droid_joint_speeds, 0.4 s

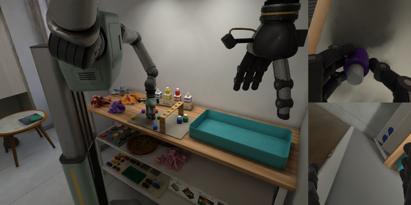R joints -27 141 25 98 -69 42 40, 516 -383 511, 0 0 -100, 0 100 0, 126, tips 0 -75 145, 23 74 147, 0 74 147, -23 74 147. L joints 63 79 -120 120 -39 -29 16, 247 383 59, 0 -1 -100, 20 98 0, 31, tips 0 21 145, 23 -16 145, 0 -27 147, -23 -18 145. Torso joints 926. Base. Camera 289 -753 670, -2 91 -41, 100 0 -5

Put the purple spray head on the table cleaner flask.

[-0.01, 0.01, 0.00, -0.01, 0.00, 0.00, 0.00, 0.00, 0.000, 0.000, 0.000, 0.000, 0.000, 0.000, 0.000, 0.000, 0.000, 0.000, 0.000, 0.000, 0.28, 0.33, 0.32, 0.26, -0.62, 0.21, 0.82, 0.87, 0.000, 0.009, 0.002, 0.000, -0.006, 0.002, 0.000, -0.007, 0.003, 0.000, -0.006, 0.002, 0.000, 0.000, 0.000, 0.000]
